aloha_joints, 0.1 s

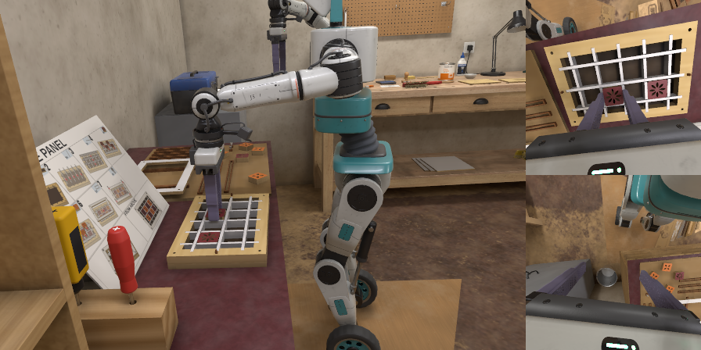R joints 135 54 -100 124 -53 98 -110, 310 -208 281, 0 0 -100, 0 100 0, 128. L joints 97 99 -104 84 91 -82 -4, 310 643 45, 2 -2 -100, -20 98 -2, 43. Torso joints 385. Base. Camera -19 1447 450, 23 -91 -35, -97 -23 -5
[1.685, 1.724, -1.811, 1.458, 1.590, -1.426, -0.070, 0.34, 2.355, 0.941, -1.745, 2.157, -0.934, 1.707, -1.921, 1.00, 0.385, 0.000, 0.000, 0.000]

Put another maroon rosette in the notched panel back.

[1.677, 1.706, -1.813, 1.458, 1.573, -1.434, -0.048, 0.26, 2.355, 0.942, -1.744, 2.158, -0.933, 1.707, -1.921, 1.00, 0.385, 0.000, 0.000, 0.000]
